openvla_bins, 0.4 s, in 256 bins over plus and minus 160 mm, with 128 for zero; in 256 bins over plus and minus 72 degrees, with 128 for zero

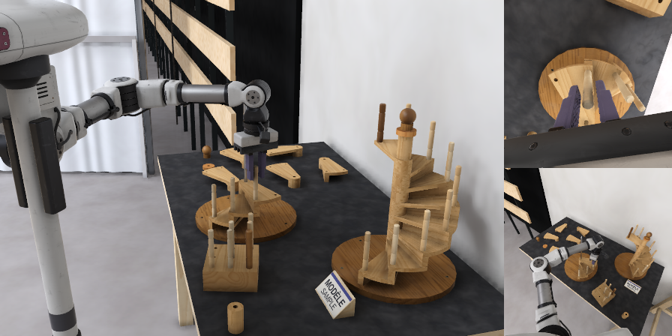R 10 17 1471, 0 93 37, -88 17 -44, 23. Base. Camera 746, 0 -93 -36

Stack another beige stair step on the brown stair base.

128 121 125 128 128 128 78 128 128 128
